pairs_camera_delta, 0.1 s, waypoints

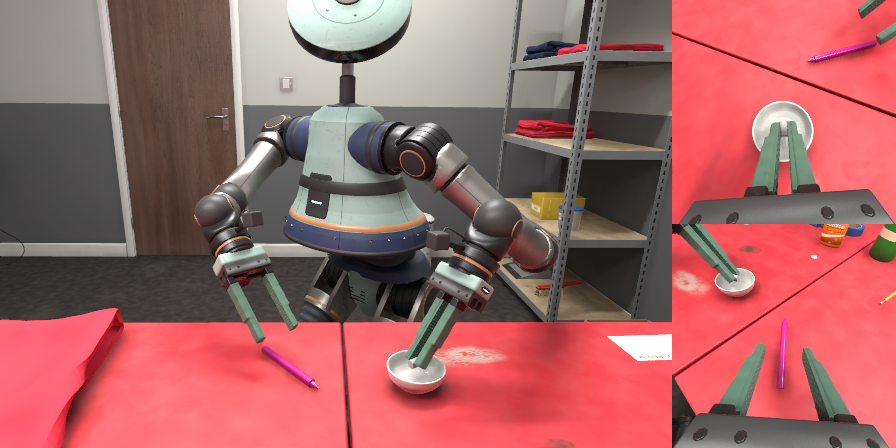R -94 160 707, 50 78 -38, -75 17 -64, 49. L 119 190 659, -53 85 -8, -51 -24 82, 9. Camera 405, 1 -96 -27

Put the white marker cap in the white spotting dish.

R: position x=-10 y=-22 z=+5 rotation rx=+0.1 ry=-0.2 rz=-0.2 grip=+1 | L: position x=-2 y=+8 z=+0 rotation rx=-0.2 ry=+0.3 rz=+0.2 grip=-9
